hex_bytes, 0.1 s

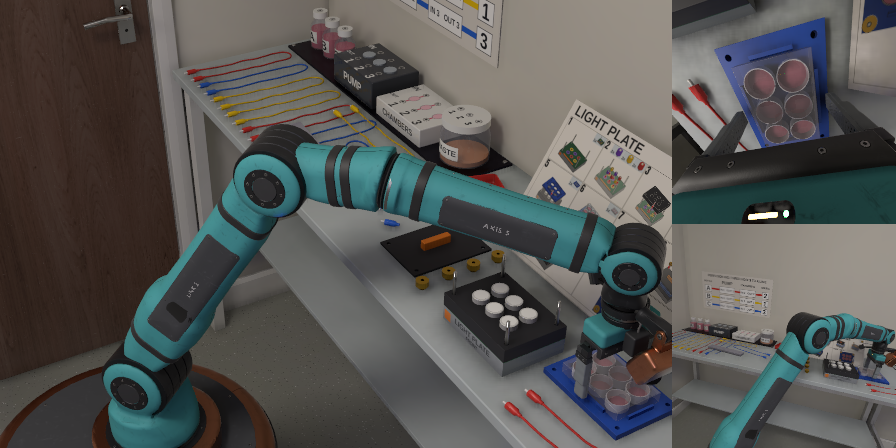R 409 1075 1162, 0 100 0, 88 0 47, 110. Base. Camera 1110, -1 56 83, 100 2 0

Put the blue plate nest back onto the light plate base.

80080081E800800800000800800800
